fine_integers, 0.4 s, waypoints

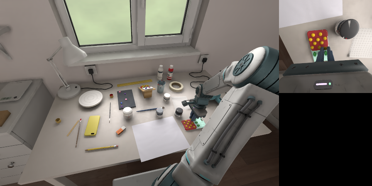R 398 -280 783, 0 0 -100, 100 -1 0, 10. Base. Head -11 42. Camera 5 134 1420, 72 -14 -67, -20 -98 0
39783,-27981,78322,-22349,-22070,4,968,0,0,0,-1967,7396

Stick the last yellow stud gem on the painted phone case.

39960,-27865,77428,-22247,-22173,-12,489,-71,-3,-2,-1972,7398
